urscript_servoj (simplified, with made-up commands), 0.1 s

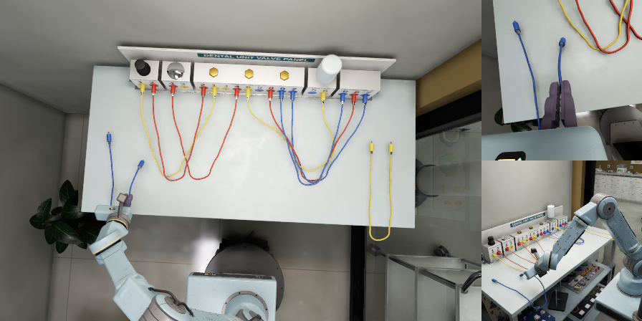R joints -54 30 4 109 118 -48 131, 455 400 93, 71 -2 -71, -3 -100 -1, 3. Torso joints 538. Base. Camera 494 35 1264, 9 1 -100, 5 -100 0
servoj([-0.9442, 0.5279, 0.0746, 1.8951, 2.0648, -0.8339, 2.2871])
rq_move(244)
set_torso([0.538])
set_base([0.000, 0.000, 0.0000])

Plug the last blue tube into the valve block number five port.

servoj([-0.9367, 0.4994, 0.1012, 1.8476, 2.1464, -0.8703, 2.1914])
rq_move(254)
set_base([0.000, 0.000, -0.0001])
